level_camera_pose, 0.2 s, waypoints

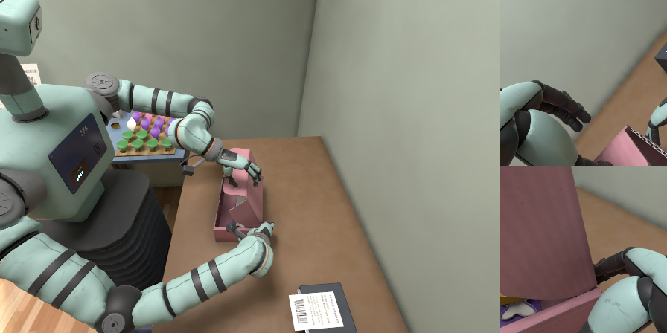R 1 656 408, -40 79 47, 79 4 61, 81, tips 13 -11 103, 17 89 104, 3 90 105. L -21 483 451, 25 97 -3, -96 25 11, 45, tips 13 -11 104, 17 -68 105, 3 -69 106. Base. Camera 725, -1 68 73, 100 1 0
R500664352460579547579504561081t500500500i500500500m500500500 L495621363525597497404525511045t500500500i500500500m500500500 B500500500

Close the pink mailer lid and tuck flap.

Ri501501500 L490628363531595497406531511047t500501499
